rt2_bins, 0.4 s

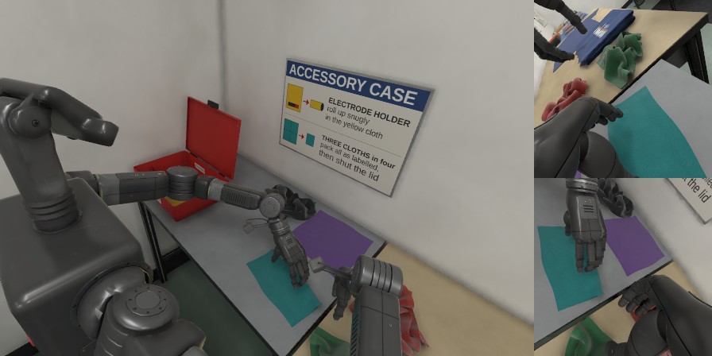R 398 -393 963, -17 0 -98, 89 43 -16, 50, tips 15 14 124, 21 79 126, 4 79 125, -12 80 122, -28 82 110. L 446 -203 858, -1 -1 -100, 19 98 -2, 96, tips 15 12 123, 21 -103 125, 4 -106 125, -13 -107 122, -28 -103 103. Base. Camera -5 -482 1559, 64 54 -55, 67 -74 5

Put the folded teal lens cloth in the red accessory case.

0 128 128 128 128 128 128 121 128 128 128 128 128 128 128 128 128 128 128 128 128 128 128 125 125 109 128 128 126 0 128 128 128 128 128 128 128 128 128 128 128 128 128 128 128 128 128 128
